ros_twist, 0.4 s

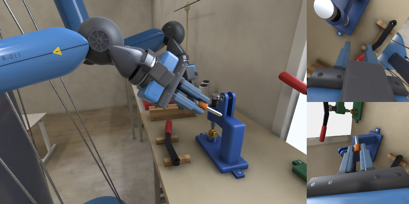R 442 -184 219, 80 4 -59, -54 -37 -76, 16. L 476 -8 144, 16 -25 -96, -91 -41 -4, 36. Base. Camera 313 -501 358, 10 92 -37, 99 -12 -4

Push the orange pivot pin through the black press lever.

right_twist: {linear: {x: 0.000, y: 0.000, z: 0.000}, angular: {x: 0.00, y: 0.00, z: 0.00}}
right_gripper: {position: 0.000}
left_twist: {linear: {x: -0.090, y: -0.045, z: -0.099}, angular: {x: 0.19, y: 0.09, z: -0.66}}
left_gripper: {position: 0.036}
cmd_vel: {linear: {x: 0.000, y: 0.000}, angular: {z: 0.000}}
